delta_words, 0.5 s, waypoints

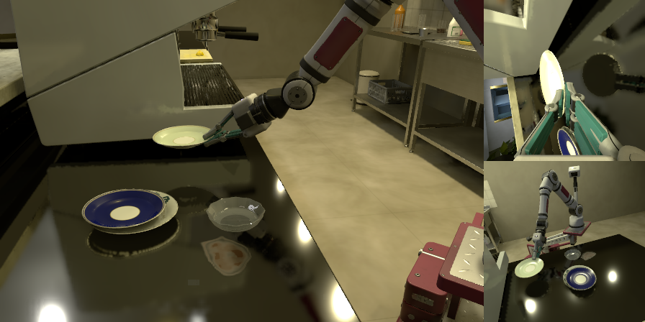R -74 322 921, -80 53 27, 50 85 -17, 2. Camera 416, 0 38 92, 100 0 0

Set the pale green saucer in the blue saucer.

R left 52 down 8 near 194 ccw 19 close 2
